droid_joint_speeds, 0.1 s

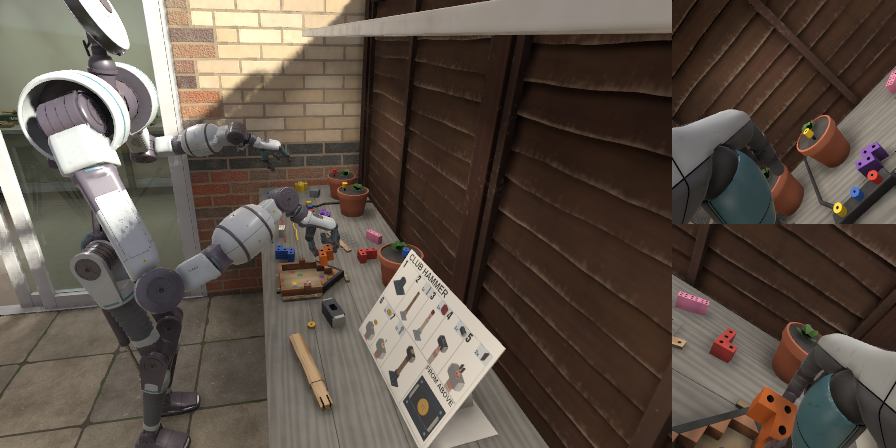R joints 28 25 -29 110 8 -76 36, 672 -129 902, 13 2 -99, 99 -1 13, 29, tips 22 23 153, 22 89 155, 8 56 79. L joints -13 53 20 121 31 -47 13, 561 539 1016, 38 22 -90, -92 11 -37, 42, tips 21 -15 153, 22 -100 155, 9 -55 93. Torso joints 561. Base. Camera 469 -1334 1571, 18 89 -42, 98 -19 2

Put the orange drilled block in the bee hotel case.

[-0.01, 0.00, 0.00, 0.02, 0.00, -0.01, 0.00, 0.89, 0.000, 0.000, 0.000, 0.000, 0.000, 0.000, 0.000, 0.000, 0.000, -0.02, 0.00, 0.02, 0.01, 0.00, 0.00, 0.00, 0.64, 0.000, 0.000, 0.000, 0.000, 0.000, 0.000, 0.000, 0.000, 0.000, 0.000, -0.001, -0.001, 0.02]
